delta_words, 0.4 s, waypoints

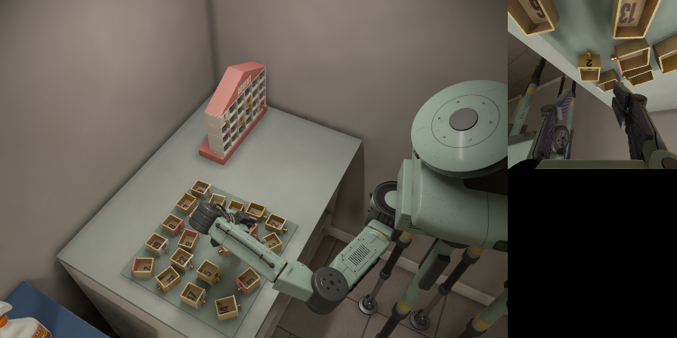R -9 1119 686, 54 79 30, -48 0 88, 64. Base. Camera 1255, -1 76 65, 100 1 0

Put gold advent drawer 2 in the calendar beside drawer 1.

R right 14 down 97 away 1 tipaway 0 B500500500
